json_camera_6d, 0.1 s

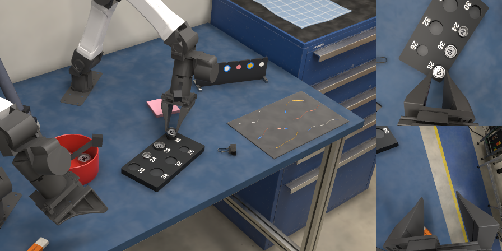R -201 166 1360, 50 71 50, 53 20 -82, 75. L -45 7 1735, -15 95 28, -97 -19 15, 27. Camera 1931, 6 -80 -59
{"right": {"position": [-0.201, 0.166, 1.360], "rotation": [0.684, -0.677, 0.273, 0.529, 0.201, -0.825], "gripper": 0.075}, "left": {"position": [-0.045, 0.007, 1.735], "rotation": [-0.196, 0.251, -0.948, -0.970, -0.194, 0.149], "gripper": 0.027}}

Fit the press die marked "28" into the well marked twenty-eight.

{"right": {"position": [-0.201, 0.165, 1.361], "rotation": [0.683, -0.677, 0.274, 0.529, 0.201, -0.825], "gripper": 0.075}, "left": {"position": [-0.045, 0.010, 1.737], "rotation": [-0.195, 0.252, -0.948, -0.970, -0.195, 0.148], "gripper": 0.023}}
